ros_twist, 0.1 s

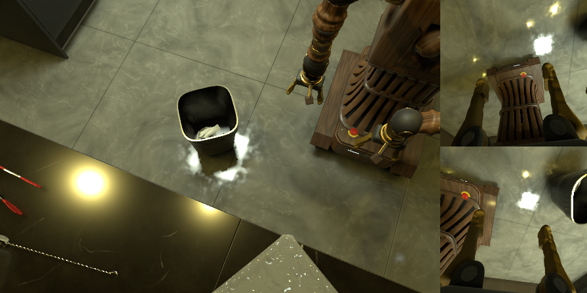R 282 -324 500, 0 0 -100, 0 -100 0, 100. L 427 -59 567, 0 0 -100, 0 -100 0, 100. Camera 905 -307 1582, -29 -19 -94, -39 92 -7

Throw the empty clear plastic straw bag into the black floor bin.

right_twist: {linear: {x: 0.000, y: 0.000, z: 0.123}, angular: {x: 0.00, y: 0.00, z: 0.00}}
right_gripper: {position: 0.100}
left_twist: {linear: {x: 0.001, y: -0.001, z: 0.123}, angular: {x: 0.00, y: 0.00, z: 0.00}}
left_gripper: {position: 0.100}
